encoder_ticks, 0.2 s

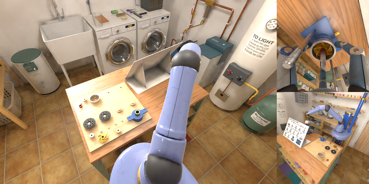R joints 44 52 -11 69 11 60 1, 431 -450 91, 1 0 -100, 53 -85 0, 71, tips 0 -43 146, 38 22 147, -38 22 147. Torso joints 591. Base. Head -29 49. Camera 9 113 753, 58 -32 -75, -48 -88 0
2553,2636,1920,2834,2169,2732,2058,71,0,-43,146,38,22,147,-38,22,147,591,0,0,2048,1723,2602

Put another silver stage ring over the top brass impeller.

2553,2636,1920,2834,2169,2732,2059,76,0,-45,146,40,23,147,-40,23,147,591,0,0,2048,1723,2602
